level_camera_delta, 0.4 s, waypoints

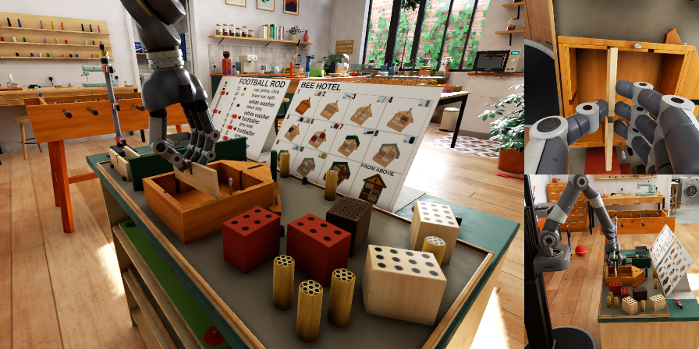R -152 179 548, 9 99 9, 75 -13 64, 5, tips 0 -15 176, 30 12 178, 0 13 178, -30 12 178. Camera 309, 0 36 93, 100 0 0

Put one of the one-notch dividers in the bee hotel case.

R500490500499500500495t500504498i500498499m500499499r500497499
